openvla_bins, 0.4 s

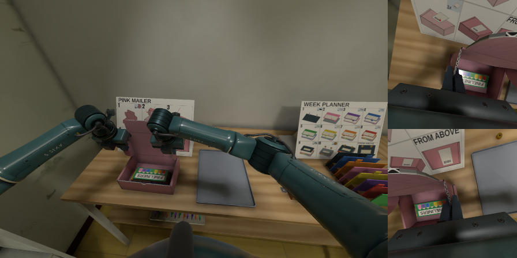R -86 91 554, 3 53 85, 100 5 -7, 2. L -290 79 568, 3 53 85, 100 6 -7, 2. Base. Head -4 38. Camera 571, 0 -79 -61

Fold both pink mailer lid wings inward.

127 128 128 129 136 134 74 130 129 128 129 120 122 74 128 128 128 128 128
